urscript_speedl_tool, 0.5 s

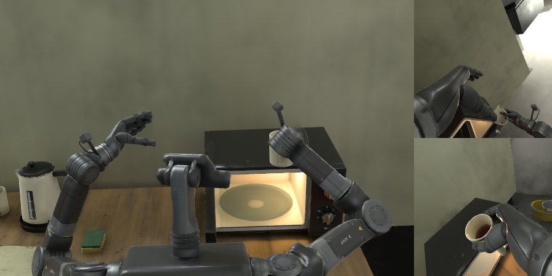R 210 660 1503, -37 50 78, 90 0 43, 72, tips 14 7 125, 20 96 127, 3 93 125, -12 92 122, -28 93 108. L -186 568 1405, 99 -5 15, 16 39 -91, 96, tips 15 12 123, 21 -106 124, 4 -106 125, -13 -107 122, -28 -104 102. Camera 1801, -1 39 92, 100 4 0

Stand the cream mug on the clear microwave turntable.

speedl(in_tool([-0.136, -0.082, 0.039, 0.21, 0.01, -0.13]), a=5) # right
rq_move(102) # right
set_thumb([0.000, 0.000, 0.000]) # right
set_index([0.000, 0.000, 0.000]) # right
set_middle([0.000, 0.000, 0.000]) # right
set_ring([0.000, 0.000, 0.000]) # right
set_little([0.000, 0.000, 0.000]) # right
speedl(in_tool([0.000, 0.000, 0.000, 0.00, 0.00, 0.00]), a=5) # left
rq_move(0) # left
set_thumb([0.000, 0.000, 0.000]) # left
set_index([0.000, 0.000, 0.000]) # left
set_middle([0.000, 0.000, 0.000]) # left
set_ring([0.000, 0.000, 0.000]) # left
set_little([0.000, 0.000, 0.000]) # left
